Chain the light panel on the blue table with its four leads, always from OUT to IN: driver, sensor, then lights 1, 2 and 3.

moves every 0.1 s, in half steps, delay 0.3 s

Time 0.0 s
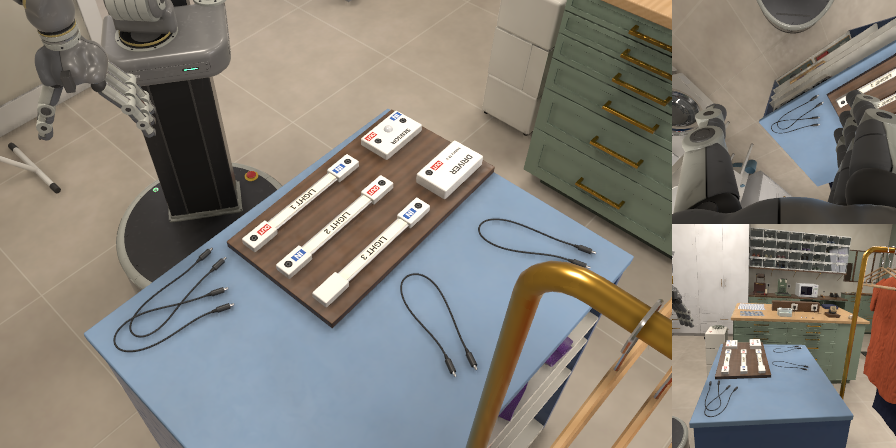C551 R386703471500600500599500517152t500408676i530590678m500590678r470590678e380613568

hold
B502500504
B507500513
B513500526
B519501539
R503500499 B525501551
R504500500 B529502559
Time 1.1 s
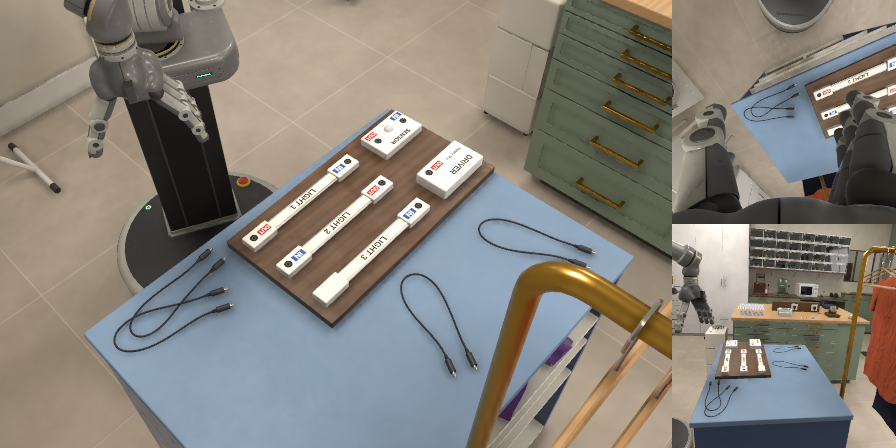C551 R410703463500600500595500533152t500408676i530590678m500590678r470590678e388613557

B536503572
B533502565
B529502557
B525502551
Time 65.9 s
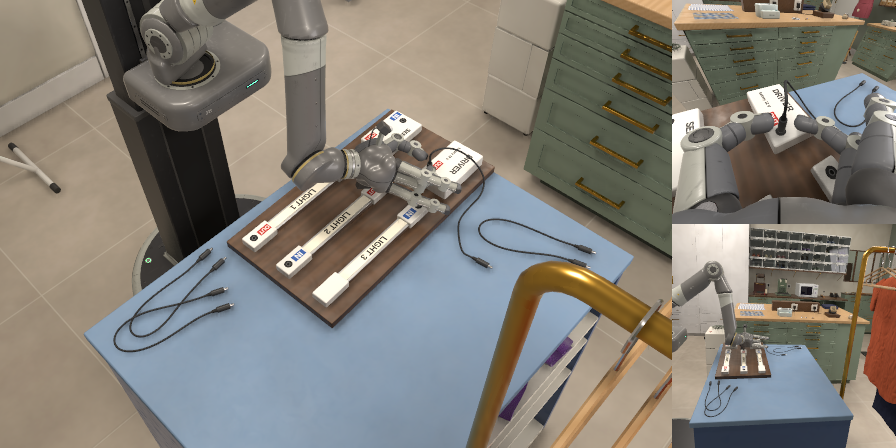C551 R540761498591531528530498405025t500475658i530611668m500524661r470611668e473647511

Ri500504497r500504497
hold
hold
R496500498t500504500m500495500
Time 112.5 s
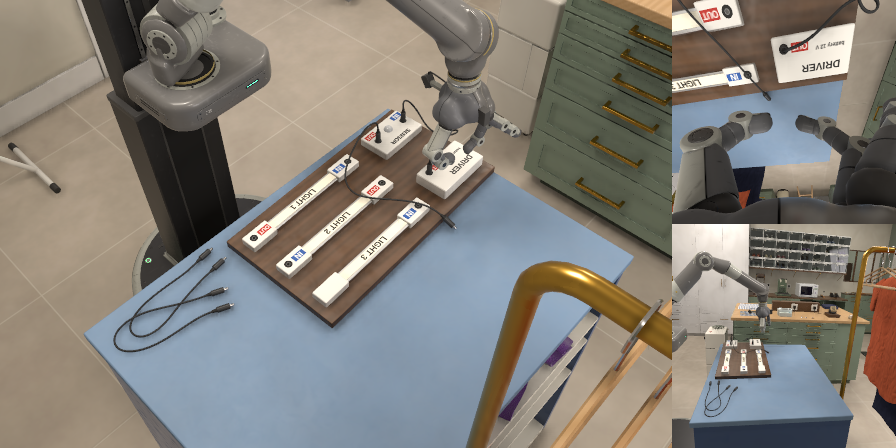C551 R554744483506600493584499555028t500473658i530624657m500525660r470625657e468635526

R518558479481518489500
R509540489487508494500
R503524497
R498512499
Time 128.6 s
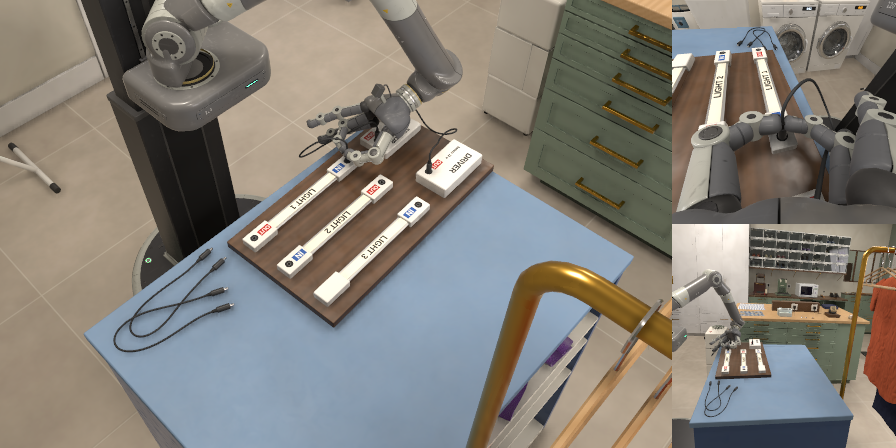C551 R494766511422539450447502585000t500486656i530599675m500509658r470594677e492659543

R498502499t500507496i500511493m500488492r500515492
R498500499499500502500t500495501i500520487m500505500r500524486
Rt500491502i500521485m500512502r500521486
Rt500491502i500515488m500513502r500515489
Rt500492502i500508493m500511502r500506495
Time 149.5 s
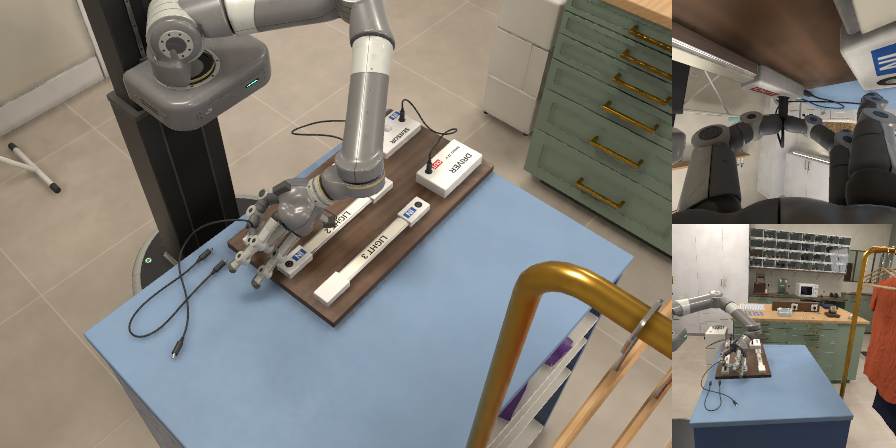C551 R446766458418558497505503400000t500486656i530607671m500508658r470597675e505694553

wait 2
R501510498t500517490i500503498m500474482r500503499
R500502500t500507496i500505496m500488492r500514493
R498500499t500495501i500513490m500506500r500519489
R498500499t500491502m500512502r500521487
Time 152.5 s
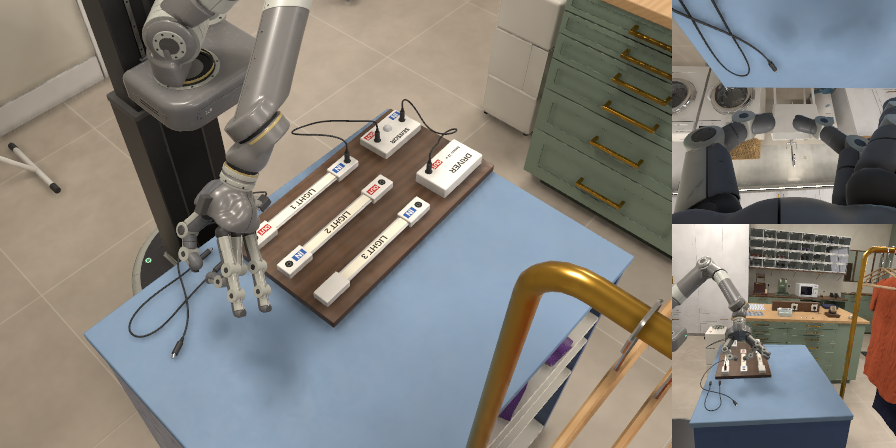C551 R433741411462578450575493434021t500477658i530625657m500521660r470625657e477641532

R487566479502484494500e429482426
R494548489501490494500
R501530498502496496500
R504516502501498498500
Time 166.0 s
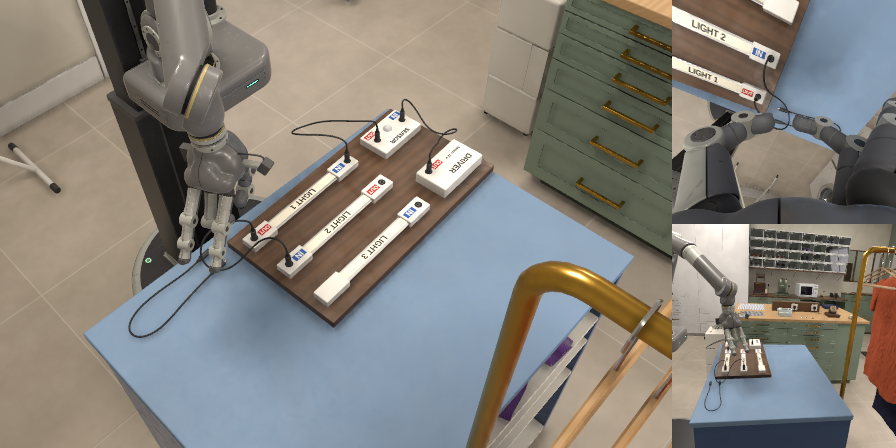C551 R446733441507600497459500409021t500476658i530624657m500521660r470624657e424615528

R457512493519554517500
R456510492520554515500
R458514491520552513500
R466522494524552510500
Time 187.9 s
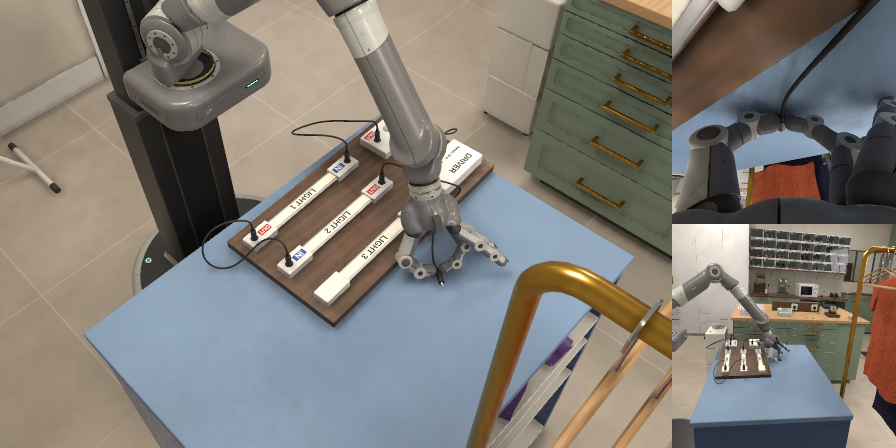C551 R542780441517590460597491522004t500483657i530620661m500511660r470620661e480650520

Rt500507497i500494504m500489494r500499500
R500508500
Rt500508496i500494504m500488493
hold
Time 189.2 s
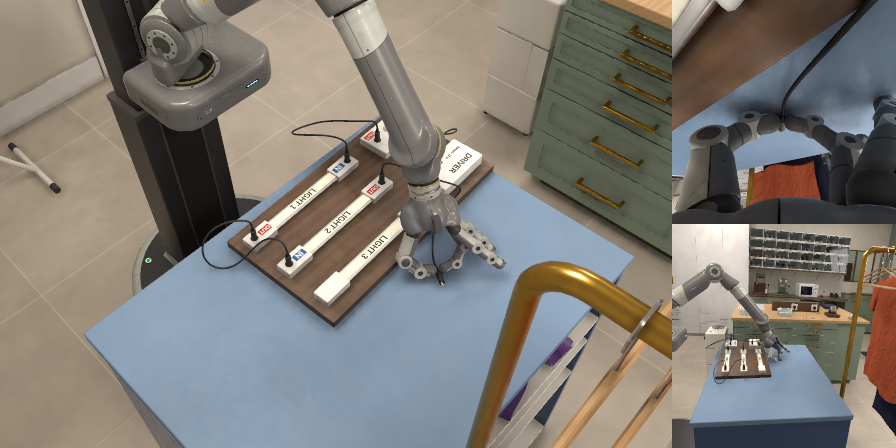C551 R542780441518590460597490522004t500483658i530617663m500511660r470615666e480650519

hold
Rt500513493i500494504m500479486
hold
R500508500
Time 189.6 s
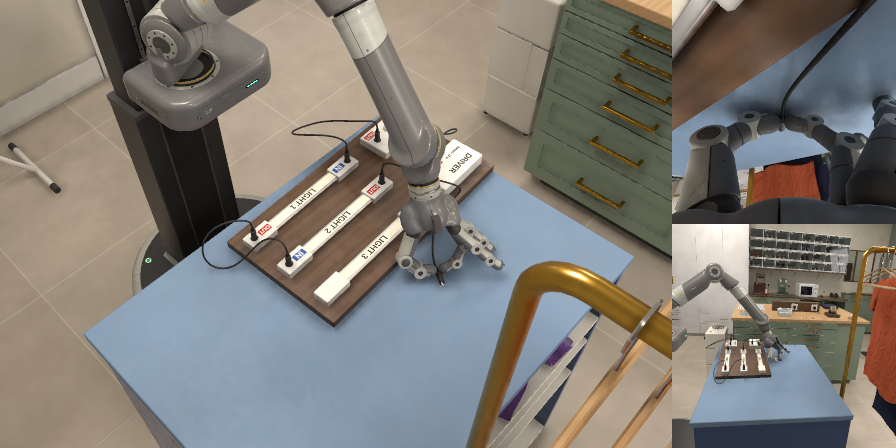C551 R542780441518590460597490522004t500483658i530616663m500511660r470611668e480650519

R500502500t500514492i500494504m500478485r500505497
R500494500t500515491m500477484r500504497
R499476502505502504500e492490503
R498458506515506506500t500516490i500494504m500476483r500501499e480482491
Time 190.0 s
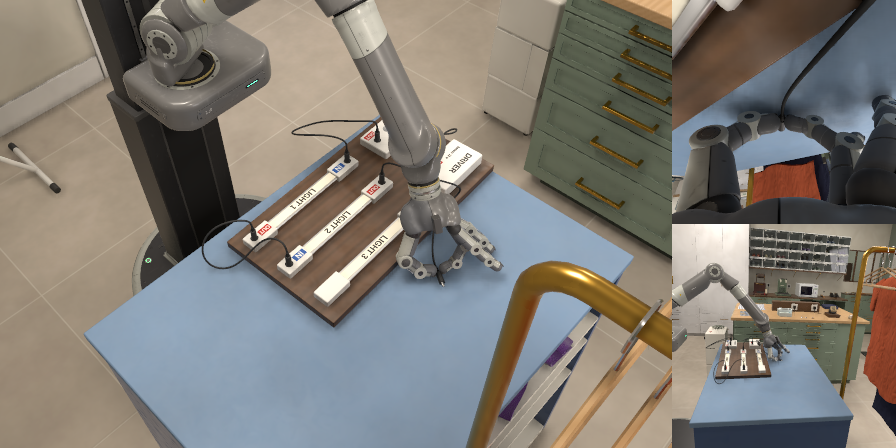C551 R542780441518590460597490522004t500483658i530615664m500510660r470609670e480650519

R498444510527510507500i500494504m500475482r500495503
R498438514537514510500i500494504r500494504
R497434516544516508500t500517489i500494504m500474481r500494504
R497436518551518507500i500494504r500495503
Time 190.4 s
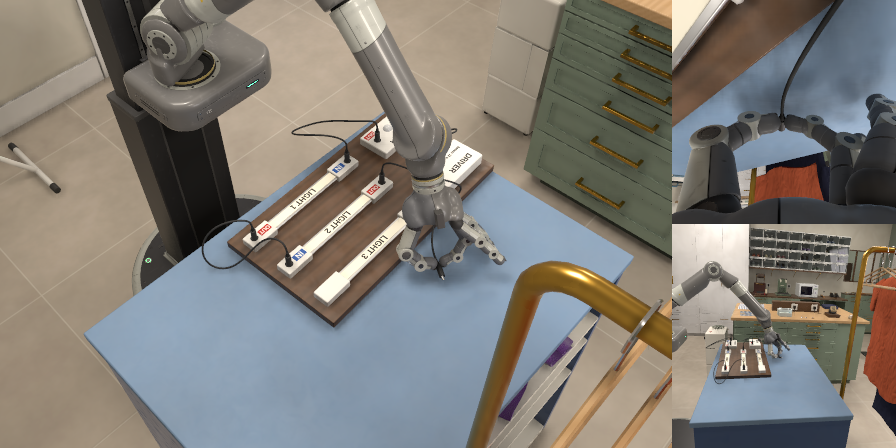C551 R541774442514593467598492519004t500483658i530609668m500510660r470612667e478647519

R496436520555520504500t500518489i500494503m500473480r500497501
R496438520558520503500t500518488m500472479
R495444526556520500500r500498501
R493456532558522497500t500519487i500499501m500471478r500495502
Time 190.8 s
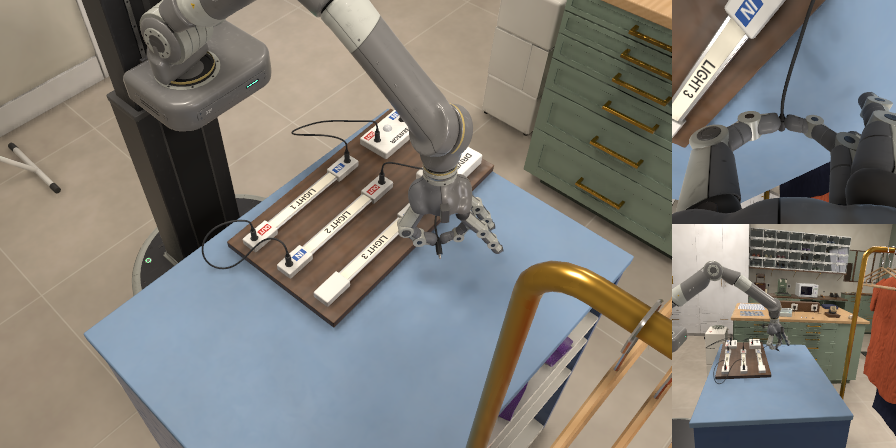C551 R540760446506600499600494503004t500483658i530602673m500510660r470605672e471646509

R490472539559522495500
R487486546558522492500t500520487i500498501m500470477r500495502
R485500555557522490500
R485508561556524487500t500520486i500498501m500469476r500498501
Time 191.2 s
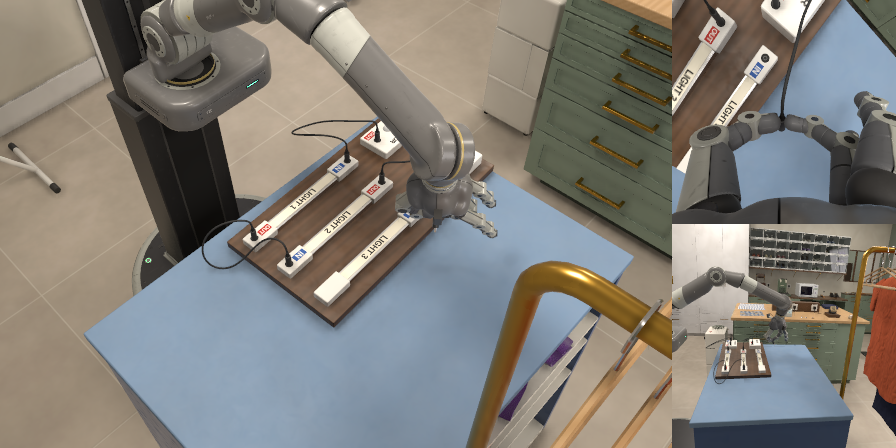C551 R539750453509594533599495487004t500483658i530599674m500511660r470602673e468653496

R484522563554522486500t500521485i500498501m500468474r500498501
R483532560550520485500
R487536551542518488500
R489534541531514489500e489524476
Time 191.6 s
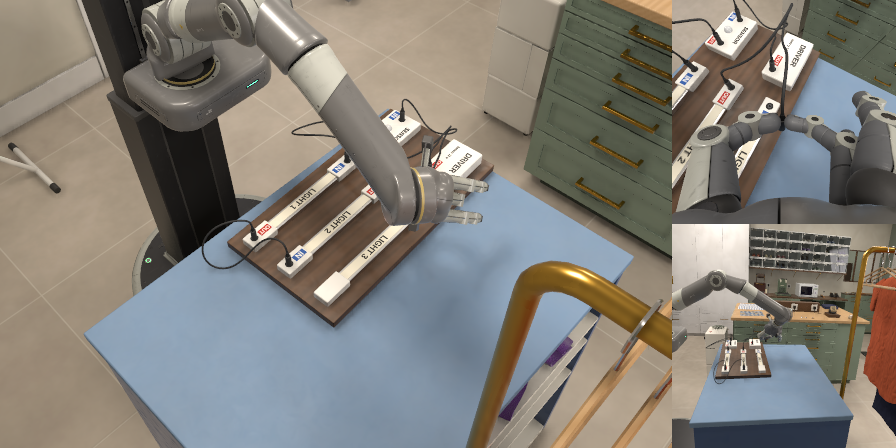C551 R537748465523572566595497469004t500484658i530597675m500511661r470597675e461657486

R493526525518510493500t500520486i500498501m500469476r500498501
R497520512508504497500t500517489i500497501m500473481r500496502
R498510504t500513491i500496502m500478485r500495502
R499504502502500501500t500510493i500496502m500483489
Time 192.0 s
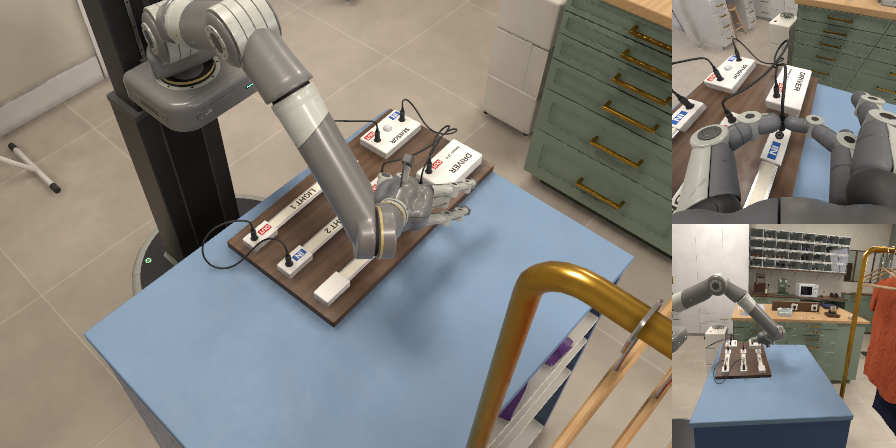C551 R534756478539544580590500456004t500484658i530595676m500511661r470596675e457662479

Ri500499500r500499501
Ri500501499r500501500
hold
Rt500510494i500502499r500502499
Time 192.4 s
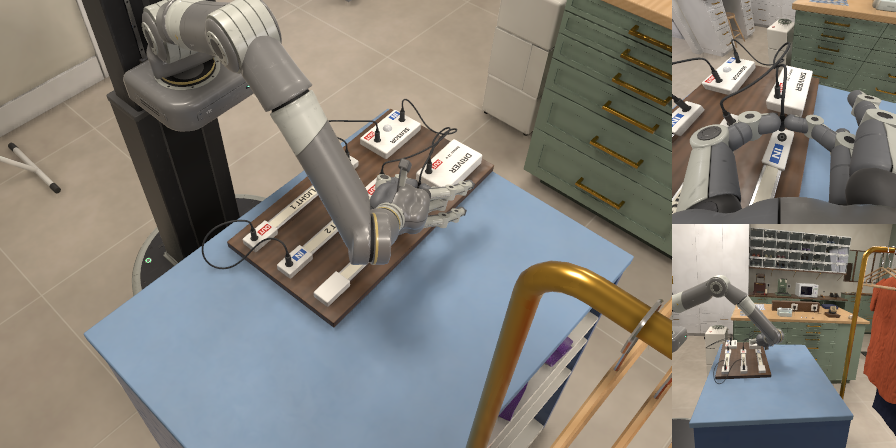C551 R534758478541542581589501455004t500483658i530591678m500511661r470591677e457664478

R501508498503500499500
R502516496505500498500
R500522496505500498500
R499522497503500497500
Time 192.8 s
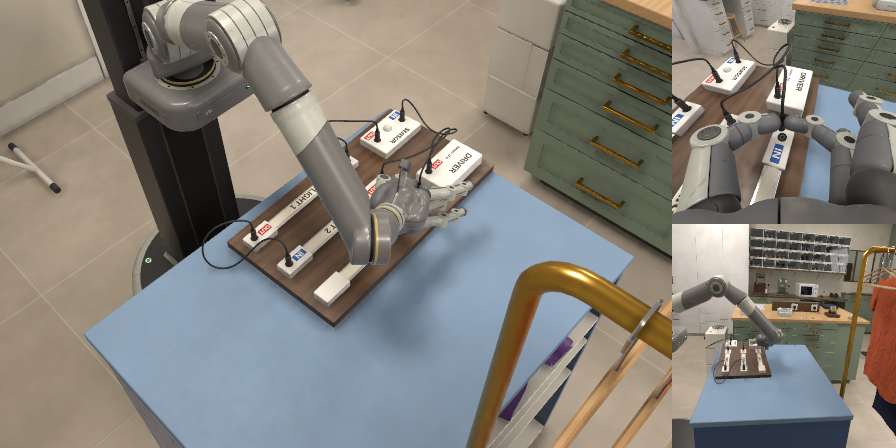C551 R534758478541542581589501455004t500483658i530593677m500511661r470593677e457664478

R500518500
R501512498
R500508500
R500504500
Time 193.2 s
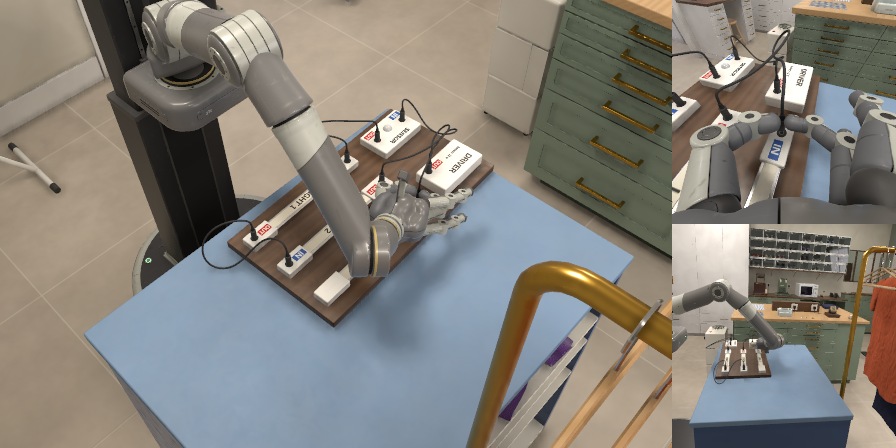C551 R534762478541538583589501455004t500483659i530593677m500511661r470594677e457669475

R500504500
R500504500
R500504500
R500504500t500512492i500502500m500481487
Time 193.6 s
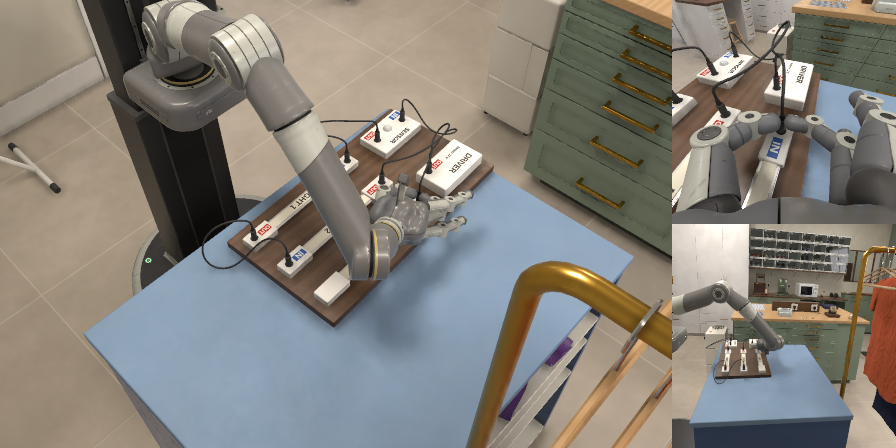C551 R534764478541538583589501455004t500483658i530593677m500511661r470594677e457670475

R500506500t500514491m500478485
R499508502t500516489m500475482
R499510502t500518487m500472479
R500512500t500520486m500470476
R500514500t500521485m500468475
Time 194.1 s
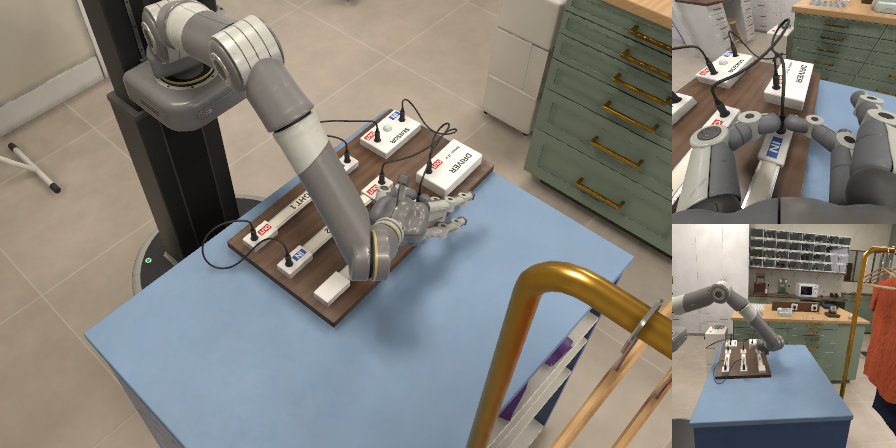C551 R534764478541538583589501455004t500483658i530595676m500511661r470594677e457671474

R500514500
R500516500i500499500
R500518500
R500520500
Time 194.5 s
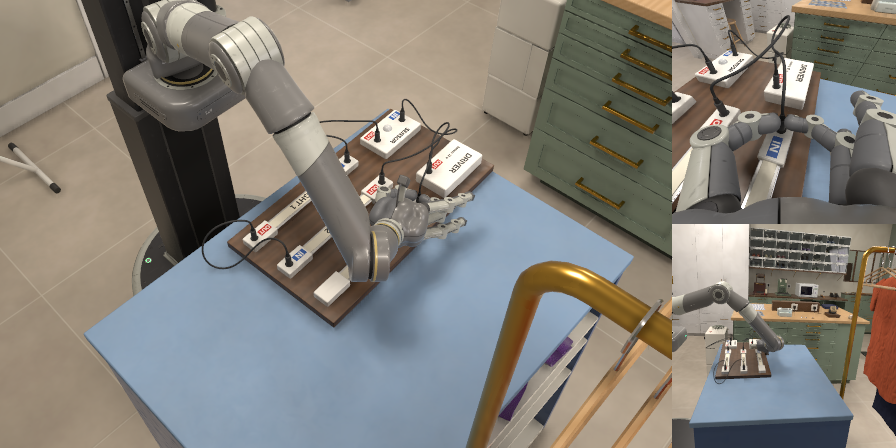C551 R534765478541538583589501455004t500483658i530595676m500511661r470594677e457672474

R500520500
hold
R500506500
hold
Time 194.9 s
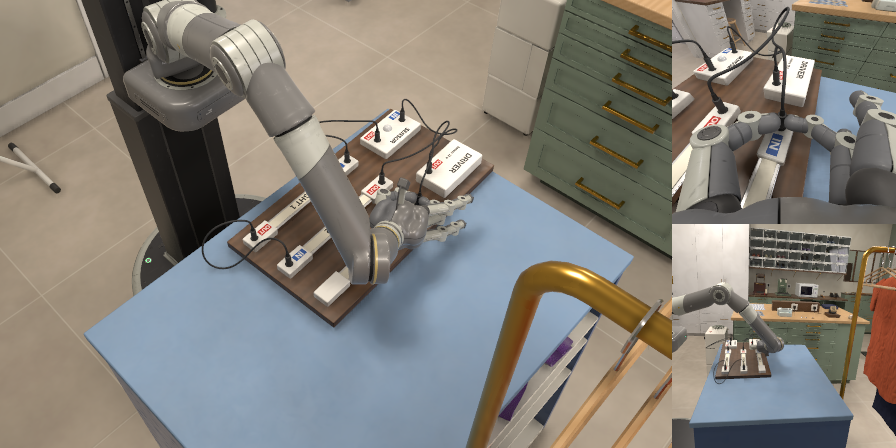C551 R534767478541538583589501455004t500483659i530594677m500510661r470594677e458673474

hold
hold
hold
hold
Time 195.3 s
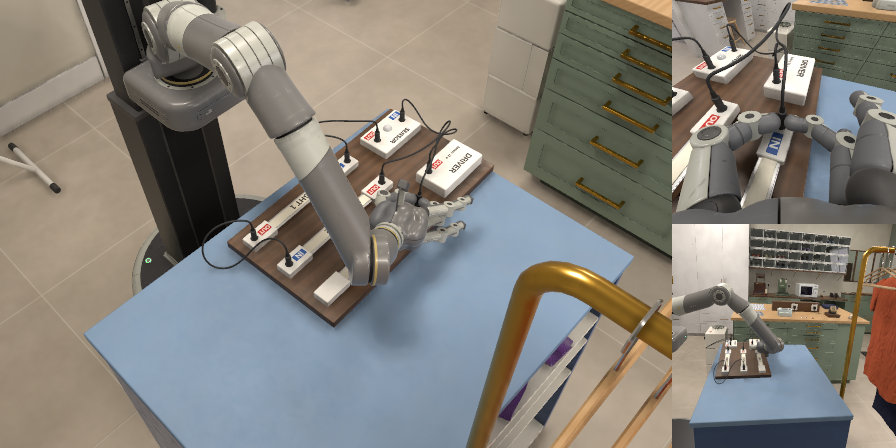C551 R534768478541538583589501455004t500483659i530594677m500510661r470594677e458673474

hold
hold
hold
R500500500t500513491m500479486
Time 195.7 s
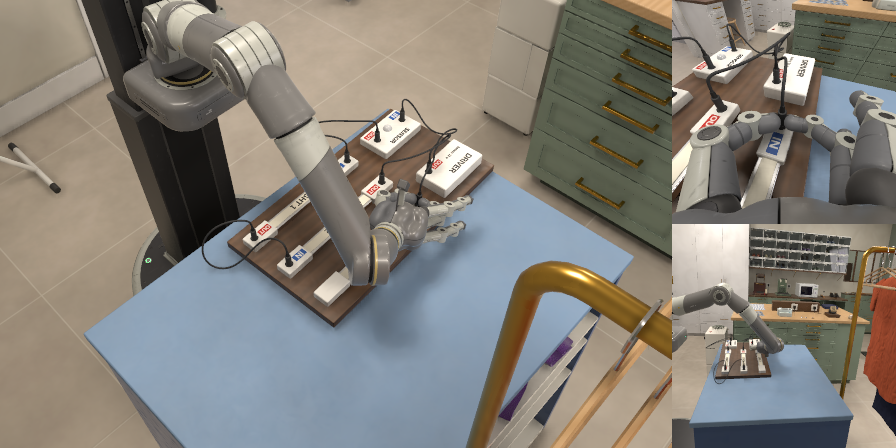C551 R534768478541538583589501455004t500483659i530594677m500510661r470594677e458673474

R500496500t500502499m500496498
R500494500t500499500m500501500
R500492500t500497500m500503500
R500490500t500496500m500504500
R500490500t500493500i500507497m500509500r500507497
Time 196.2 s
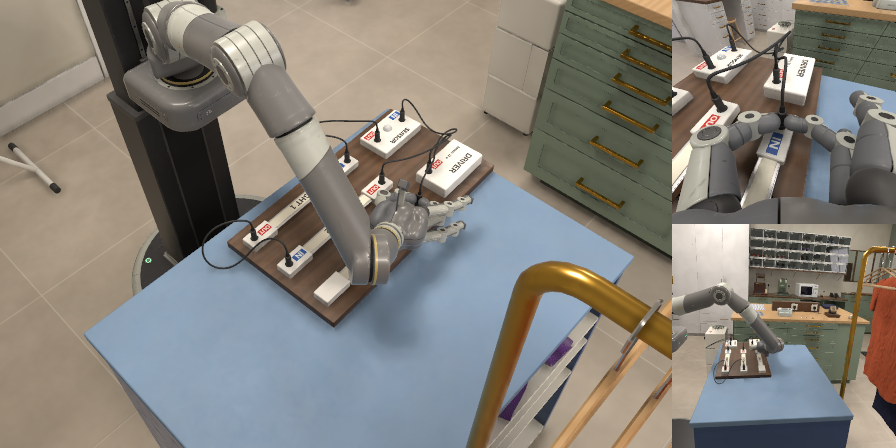C551 R534768478541539583589501455004t500483659i530594677m500510661r470594677e458673474

R500490500t500492499i500517491m500512499r500517491
R500492500t500494499i500517491m500509500r500517491
R500496504t500497499i500516490m500505500r500516490
R502498510i500514490r500514490
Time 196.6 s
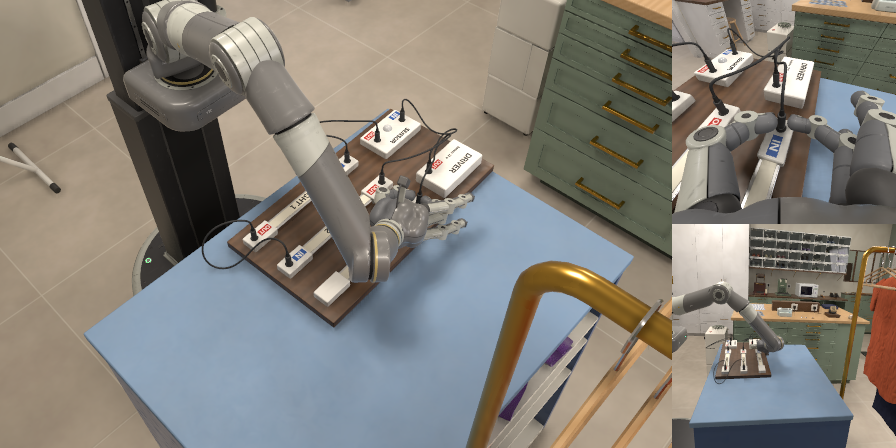C551 R534766478541538583589501455012t500479659i530595676m500514661r470595676e457672474

R504500511i500511491r500511491
R504500511i500508493r500508493
hold
Ri500505496r500505496
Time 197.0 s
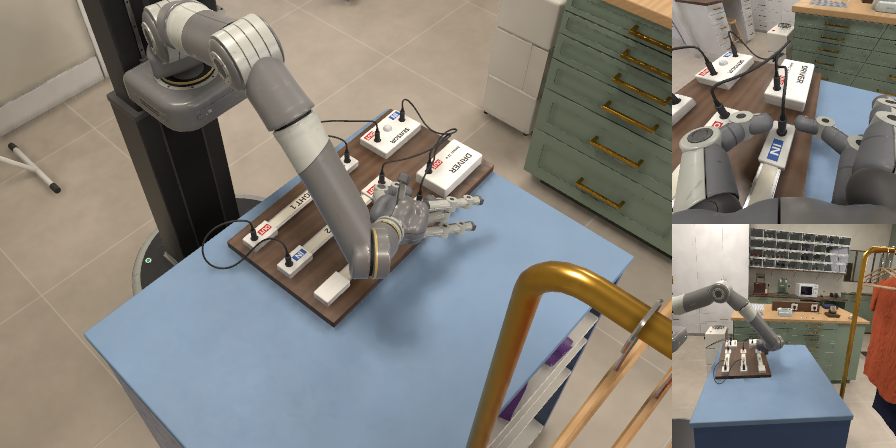C551 R534765479541538583589501455026t500474657i530619662m500523660r470619662e457670475

R500500500
hold
Rt500504500m500496500r500501499
Rt500505500m500495500
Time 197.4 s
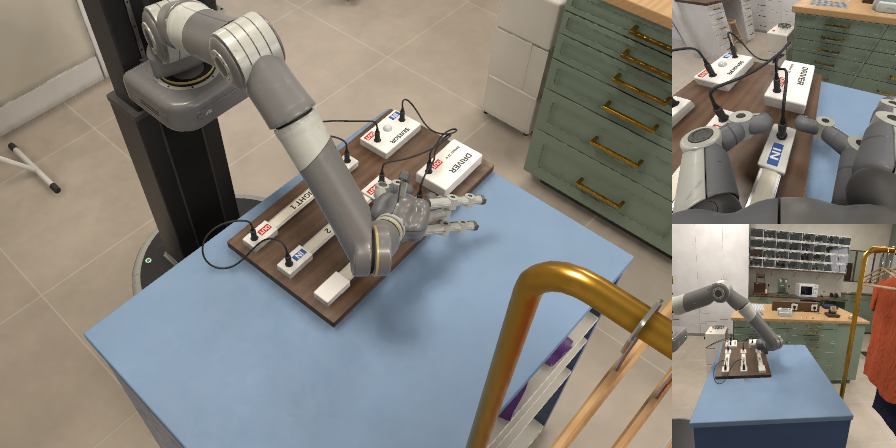C551 R535765480541538583589501455026t500474658i530622659m500523660r470623659e458670475

R501500503m500495500
Rt500504500m500495500
Rm500495500
Rt500503500m500495500
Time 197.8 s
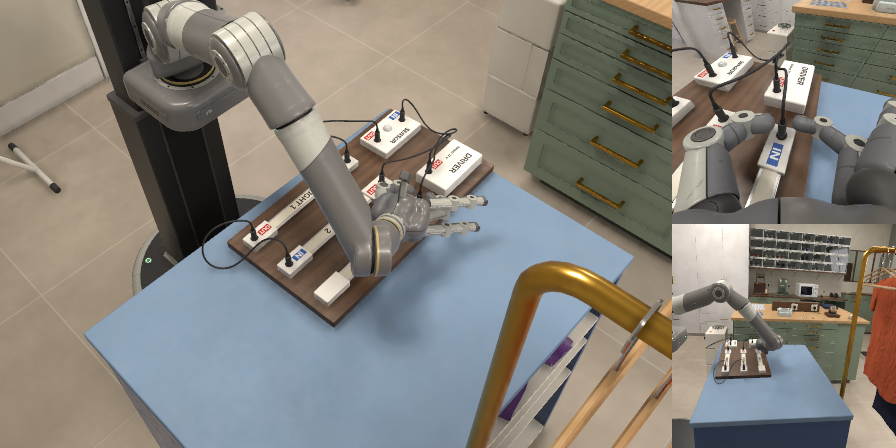C551 R535765480541538583589501455019t500477658i530625657m500520660r470625657e458670475

R500502500t500504500m500495500
Rt500504500m500495500
Rt500504500m500495500
Rt500502498i500499501m500495497r500499501
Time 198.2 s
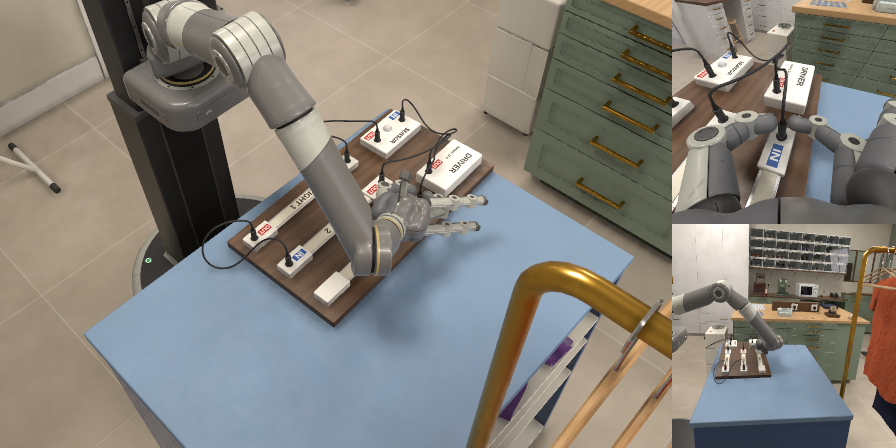C551 R535765480541538583589501455010t500480658i530625657m500514660r470625657e458670475

Rt500509494i500496504m500485490r500495504
Rt500515490i500493506m500475482r500493506
Rt500517489i500491507m500473480r500493506
Rt500519489i500490508m500472479r500492506
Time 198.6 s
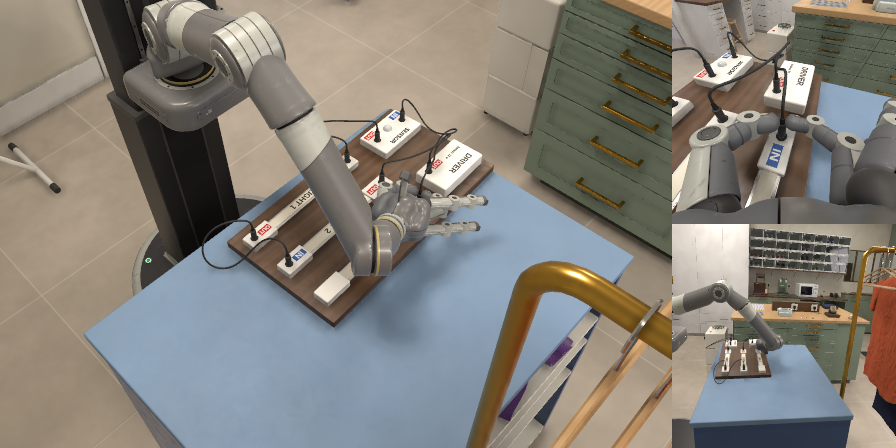C551 R535765480541538583589501455006t500482658i530625657m500512661r470625657e458670475

Rt500519488i500493505m500471478r500492506
Ri500497502r500492506
Rt500519488i500498501m500470477r500492505
R499504497i500497502r500492505
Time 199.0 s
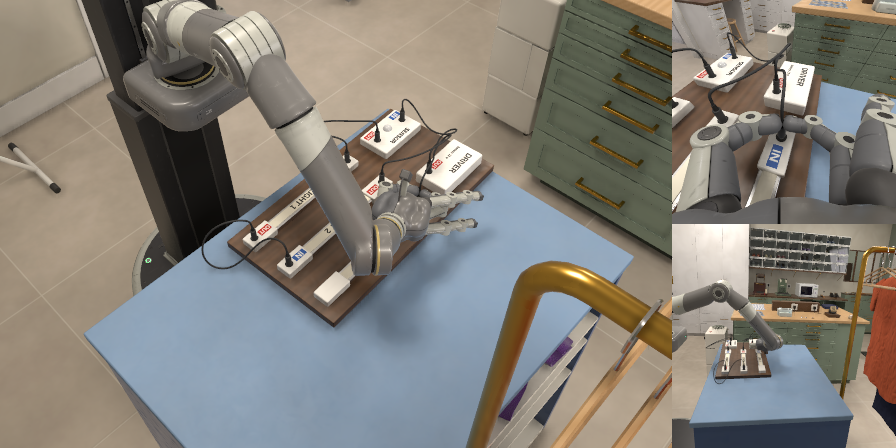C551 R535764481541538583589501455000t500485656i530611668m500509659r470615665e458670475

R497506492i500496502
R496508489i500496503m500469477r500494503
R495512491
R497516492t500520487i500497501m500469476r500495502
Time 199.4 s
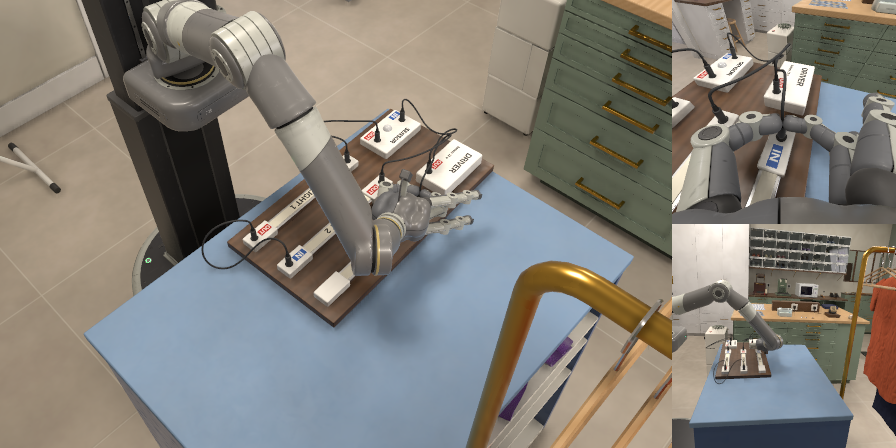C551 R535764480541538583589501455000t500485657i530608670m500508659r470606671e458670475

R497518492i500502498r500495502
R496520494
R496524494r500496502
R498518495
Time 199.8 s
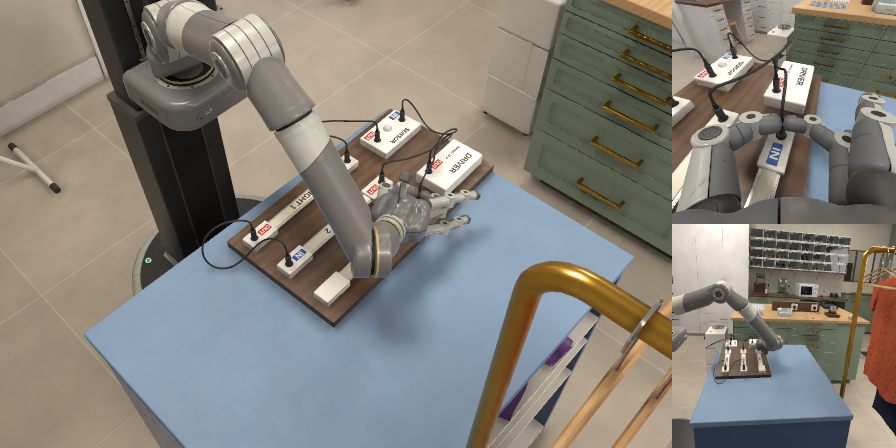C551 R535765480541538583589501455000t500485657i530603674m500508660r470599674e458671475

hold
hold
hold
R499510497t500518489i500508495m500472479r500503499
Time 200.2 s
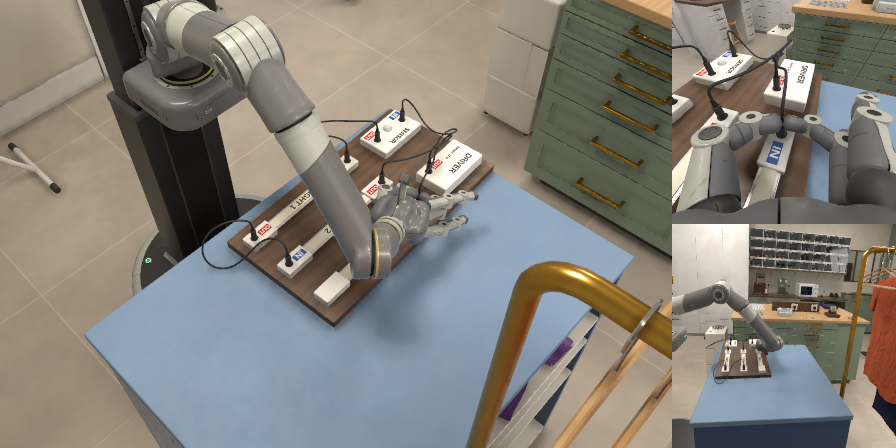C551 R535766480541538583589501455000t500485657i530601674m500508660r470595676e458672474

R498502499t500508495i500509494m500487490r500514492
R500500500501500498500t500496499i500516489m500506498r500522487
Rt500492501i500521484m500513500
R499498497t500491501i500518486m500514501r500516489
Rt500492502i500509492r500511491
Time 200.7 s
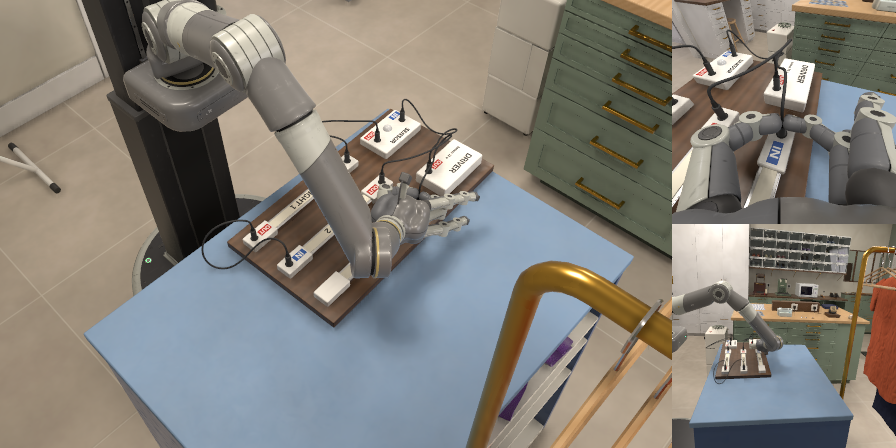C551 R535766480541538583589501455000t500485657i530605672m500509660r470602673e458671475

Rt500497501i500503497m500503501
hold
R498496495
R494492489i500501499
